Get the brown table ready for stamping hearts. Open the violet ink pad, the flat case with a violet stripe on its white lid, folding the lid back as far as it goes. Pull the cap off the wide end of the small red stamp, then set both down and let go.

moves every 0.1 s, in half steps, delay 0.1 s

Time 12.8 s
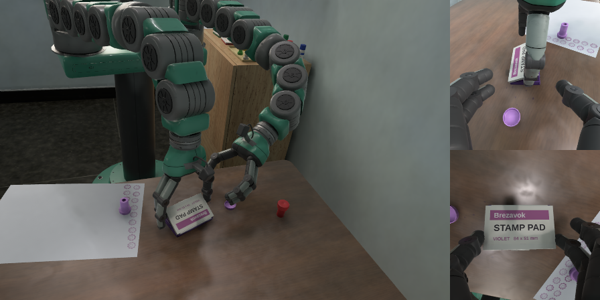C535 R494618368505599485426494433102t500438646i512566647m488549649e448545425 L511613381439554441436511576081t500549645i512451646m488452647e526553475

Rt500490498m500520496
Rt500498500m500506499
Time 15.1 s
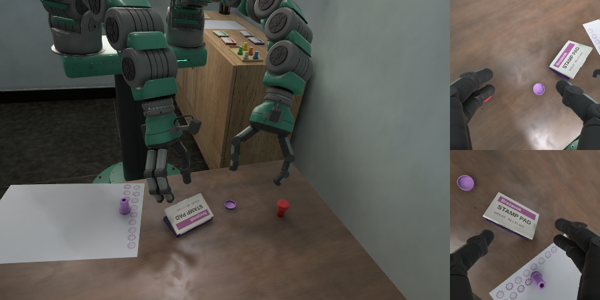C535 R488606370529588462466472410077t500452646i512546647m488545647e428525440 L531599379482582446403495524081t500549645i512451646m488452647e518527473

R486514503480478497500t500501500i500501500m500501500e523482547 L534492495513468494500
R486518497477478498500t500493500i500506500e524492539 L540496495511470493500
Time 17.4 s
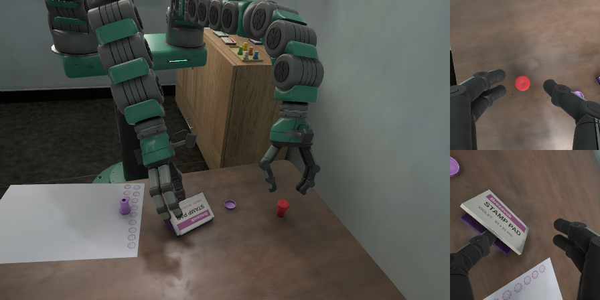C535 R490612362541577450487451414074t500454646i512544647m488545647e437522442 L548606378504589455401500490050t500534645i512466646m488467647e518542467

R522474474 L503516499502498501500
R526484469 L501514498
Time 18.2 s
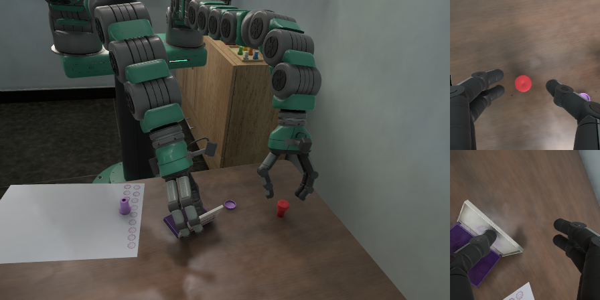C535 R500608350541577451488451414074t500454646i512544647m488545647e439526431 L548611378505590457401500488054t500536645i512465646m488465647e518548465

R523530472
R516530478
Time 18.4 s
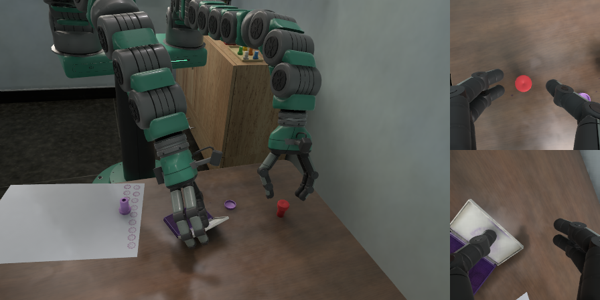C535 R503611346541577451488451414074t500454646i512544647m488545647e440531428 L548611378505590457401500488054t500536645i512465646m488465647e518547465

R511534487
R505524491
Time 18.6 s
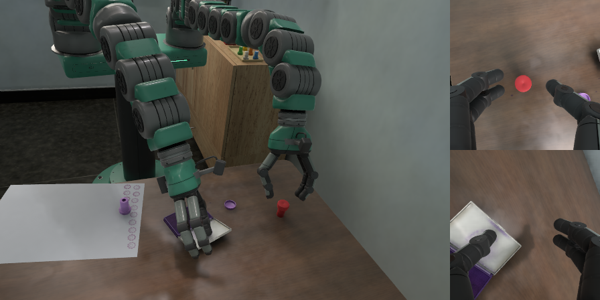C535 R505614345541577451488451414074t500454646i512544647m488545647e441535425 L548611378505590457401500488054t500536645i512465646m488465647e518547465

R503516497
R503510499
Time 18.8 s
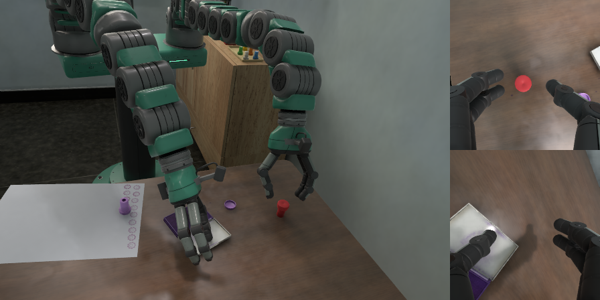C535 R505616343541577451488451414074t500454646i512544647m488545647e441538424 L548611378505590457401500488054t500536645i512465646m488465647e518548465

hold
R499496502
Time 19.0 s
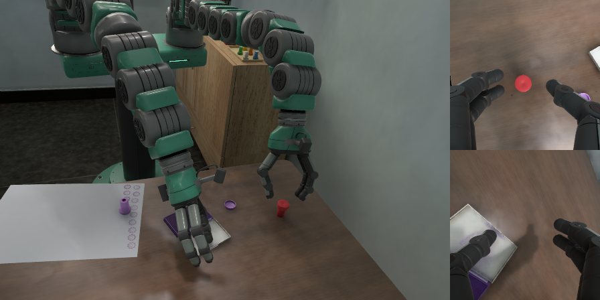C535 R506617343541577451488451414074t500454646i512544647m488545647e442539424 L548611378505590457401500488054t500536645i512465646m488465647e518548465

R498480506
R495466507
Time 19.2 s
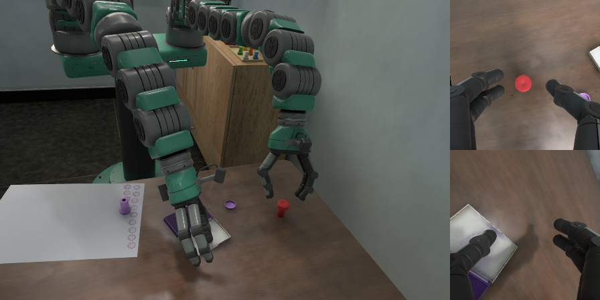C535 R505616343541577451488451414074t500454646i512544647m488545647e442539424 L548611378505590457401500488054t500536645i512465646m488465647e518548465

R496462505
R497468503
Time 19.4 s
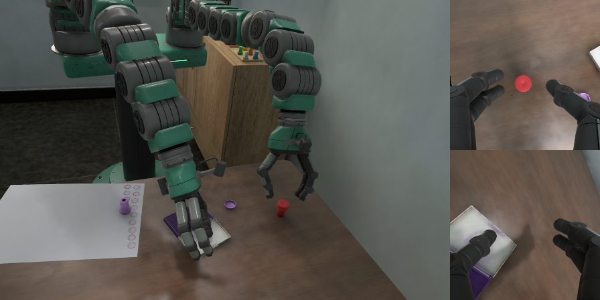C535 R505613344541577451488451414074t500454646i512544647m488545647e441536425 L548611378505590457401500488054t500536645i512465646m488465647e518548465

hold
hold
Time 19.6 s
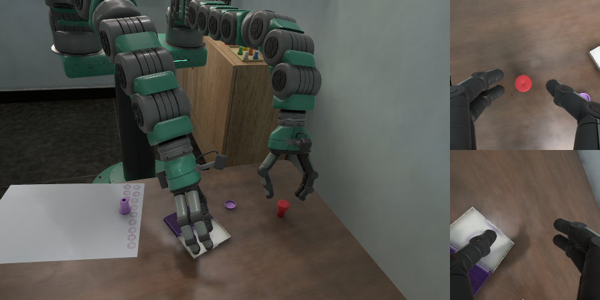C535 R505610345541577450488451414074t500454646i512544647m488545647e441533426 L548611378505590457401500488054t500536645i512465646m488465647e518548465

hold
hold
R504494506501498498500t500497500i500503500m500503500 L500508500t500497500i500503500m500503500
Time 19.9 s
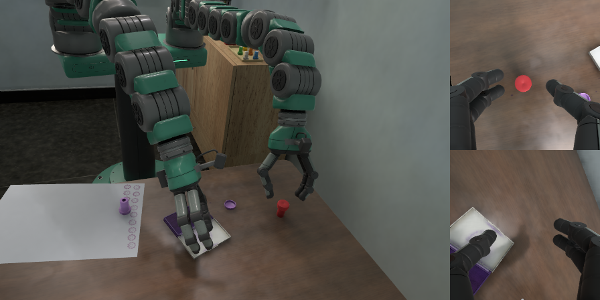C535 R505610345541577451488451414074t500454646i512544647m488545647e441533426 L548611378505590457401500488054t500536645i512465646m488465647e518548465

R510488514501494496500t500494500i500507500m500506500 L500518500t500495500i500505500m500505500
R519486528502486490500i500506500 L500530500m500505500
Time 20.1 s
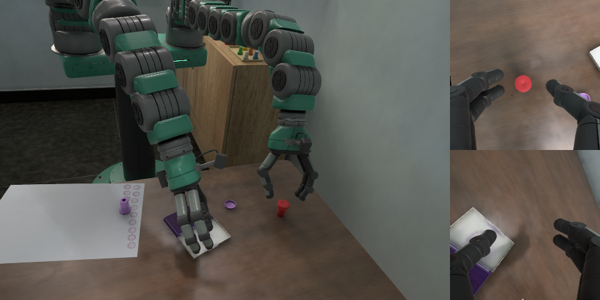C535 R505610345542577451488451414075t500453646i512545647m488545647e441533426 L548611378505590457401500488053t500536645i512465646m488466647e518548465

R530490541504478484500 L500534500t500495500i500505500m500505500
R536496547503472480500 L500528500t500495500i500505500m500505500
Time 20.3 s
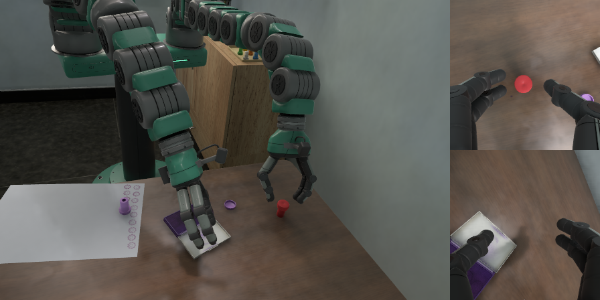C535 R507608348546575453490452413083t500449646i512549647m488549647e439531427 L548614378505590457401500488047t500532645i512469646m488469647e518549465

R540500549504468478500e448540490 L500516500t500495500i500505500m500505500
R540504549504466476500e441560481 L500506500t500495500i500505500m500505500
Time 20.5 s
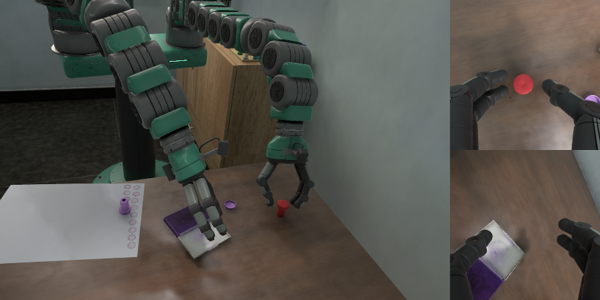C535 R510607351552574457494453412085t500448646i512550647m488550647e435533427 L548617378505590457401500488043t500531645i512470646m488471647e518551465

R538508548503466474500e437582475 Lt500495500i500505500m500505500
R537504543502466471500e438592471 Lt500495500i500505500m500505500
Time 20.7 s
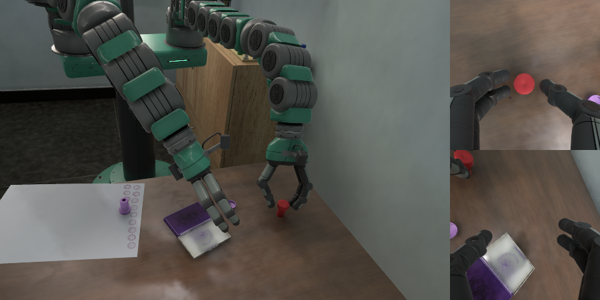C535 R515608358564569466502454411085t500448646i512551647m488551647e431538426 L548618378505590457401500488036t500527645i512474646m488474647e518551465

R539506544503464469500e453592472 Lt500495500i500505500m500505500
R542506543503466469500e468590471 Lt500496500i500505500m500505500
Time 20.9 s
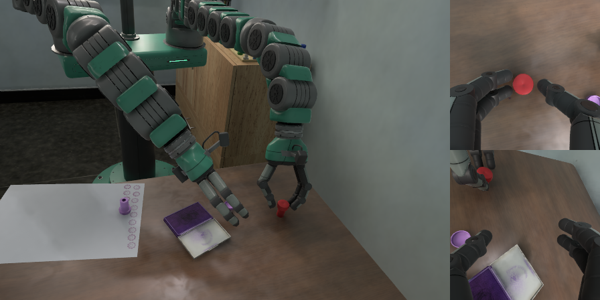C535 R519608363573563474508454411085t500448646i512551647m488551647e425546424 L548618378505590457401500488030t500524645i512477646m488477647e517550465

R542514543502468471500e481592476 Lt500496500i500505500m500505500
R546514542500470472500e498592482 L500500500t500496500i500505500m500505500
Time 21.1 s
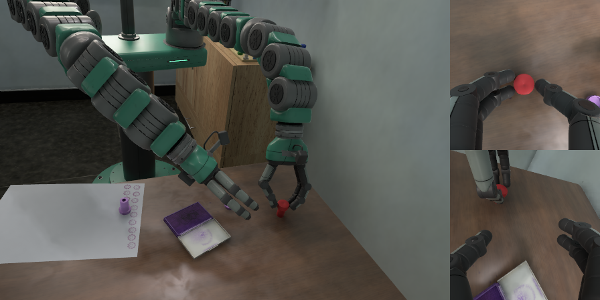C535 R523609366580557482512454412085t500448646i512551647m488551647e422555421 L548618378505590457401500488025t500521645i512479646m488479647e517550465

R548520543500474477500e511586487 Lt500501500i500505500m500502500
R549522535500482483500e523562496 L500492500t500485494i500511496m500512496
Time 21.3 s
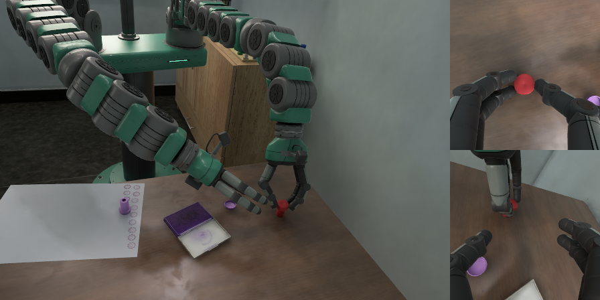C535 R527609371586549490517453413085t500448646i512551647m488551647e422563419 L548618378505590457401500488022t500520645i512481647m488482647e517550465

R542520526500490489500e530532500 L500482500t500469484i500522490m500524489
R532518518e526514503 L500474500t500459472i500531483m500532482
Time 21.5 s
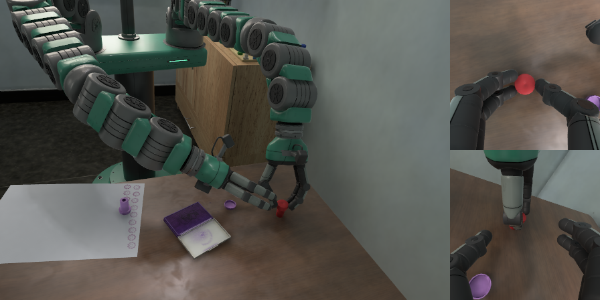C535 R533611376591542499521451415085t500448646i512551647m488551647e424570418 L548618378505590457401500488020t500520645i512483647m488483647e517550465

R519512507e518504502 L500472500t500463475i500526485m500534481
R510506502e511500500 L500482500t500464476i500529484m500536480
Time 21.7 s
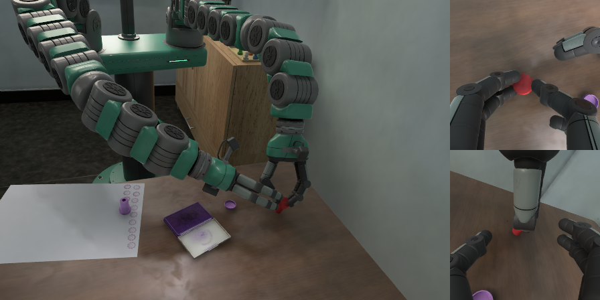C535 R537614378592540500522451416085t500448646i512551647m488551647e427572419 L548615378505590457401500488014t500515643i512486646m488482647e517549465

Re504498499 Lt500468480i500531483m500539479
Li500532482m500540478
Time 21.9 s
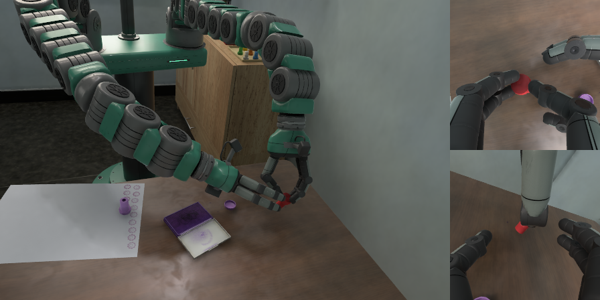C535 R538614378592540500522451416085t500448646i512551647m488551647e428572419 L548612378506590456401500488012t500512641i512485646m488480647e517548465

hold
L500500500t500470482i500532481m500541477
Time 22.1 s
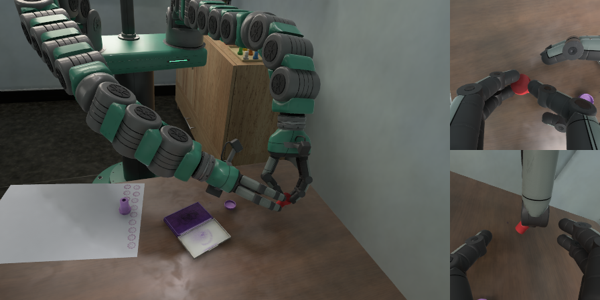C535 R538614378592540500521451416085t500448646i512551647m488551647e428572419 L548613378505590457401500488012t500512641i512485647m488480647e518548465

R502500501 L500500500495504496500
R504502501503500499500 L497500503493508491500
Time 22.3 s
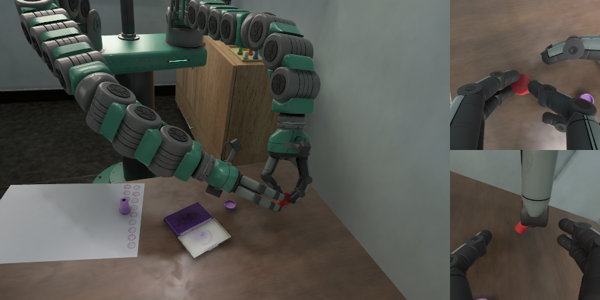C535 R538614378592540500521451416085t500448646i512551647m488551647e428571419 L548613378505590457401500488012t500512641i512485647m488480647e518548465

R504502501504500499500 L494498504490510488500e476448514
R504504501504500499500 L496498505490510488500e477466515
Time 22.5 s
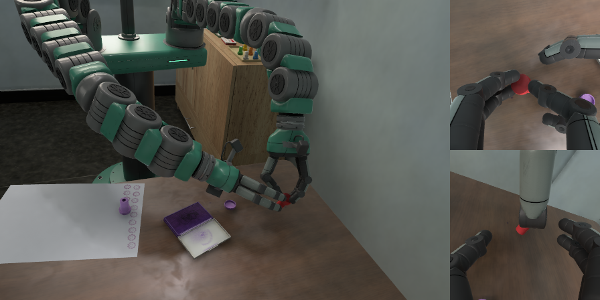C535 R539614378592539501521451415085t500448646i512551647m488551647e429572419 L548613378506589454400503491012t500512641i512485647m488480647e516543466

R506504502507498498500 L494502504485516482500e473470522
R511506504512498496500e515506493 L493502508480522473500e471466532
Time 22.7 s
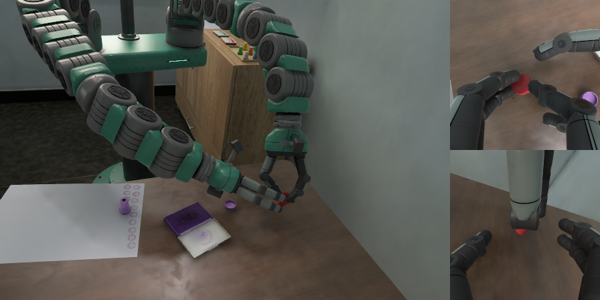C535 R539615378592539501521453415085t500448646i512551647m488551647e429572419 L547613378508587451400506494012t500512641i512485647m488480647e514539468

R512508502517498495500e521504490 L486502508478526468500e471472538
R518510502516498497500e528504493 L488504509479522469500e483480534
